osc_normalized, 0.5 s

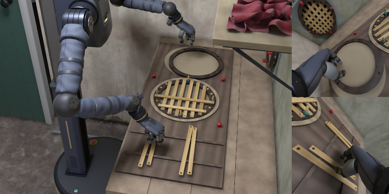R 385 -322 39, -1 -14 -99, 100 -5 0, 11, tips 15 28 125, 15 65 126, 7 44 74, -10 40 66, -22 40 59. L 468 362 124, 0 0 -100, -100 6 0, 12, tips 15 -28 124, 15 -66 126, 6 -44 74, -10 -40 66, -21 -39 60. Base. Camera 541 -1525 1285, -12 76 -63, 99 15 -1

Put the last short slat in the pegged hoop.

[-0.013, 0.000, -0.053, 0.000, 0.000, 0.000, 0.79, -0.005, 0.014, 0.000, 0.000, -0.018, 0.000, 0.000, 0.000, 0.000, 0.000, 0.000, 0.000, 0.000, 0.000, 0.000, 0.000, 0.000, 0.000, 0.000, 0.000, 0.000, 0.75, 0.000, 0.000, 0.000, 0.000, 0.000, 0.000, 0.000, 0.000, 0.000, 0.000, 0.000, 0.000, 0.000, 0.000, 0.000, 0.000, 0.000, 0.000]
